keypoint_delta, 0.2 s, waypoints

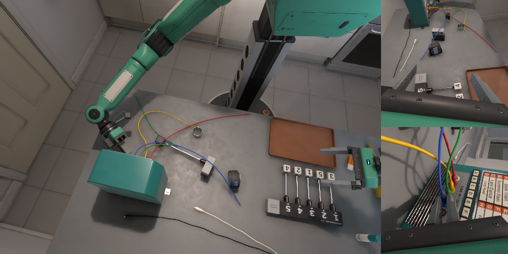R -205 800 238, 61 38 -69, 45 -89 -9, 10. L 448 653 172, -79 59 17, 37 24 90, 110. Base. Camera 1662, 3 91 42, 100 -3 0

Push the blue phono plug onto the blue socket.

R500500494504490498495508500 L500500499 B500500500
